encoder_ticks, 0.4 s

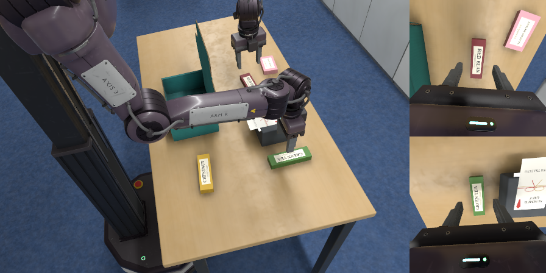R joints 13 2 -6 71 -26 -82 29, 502 -174 113, 0 0 -100, -3 100 0, 62. L joints 41 28 -59 61 -69 -38 19, 498 194 112, 0 0 -100, 100 9 0, 62. Torso joints 934. Base. Camera 246 -706 860, 3 63 -78, 98 -19 -11
2191,2072,1985,2856,1753,1110,2380,62,2515,2361,1381,2746,1265,1621,2268,62,934,0,0,2048

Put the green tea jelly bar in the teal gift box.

2192,2075,1981,2846,1756,1120,2380,62,2515,2361,1381,2747,1264,1619,2271,62,933,0,0,2048
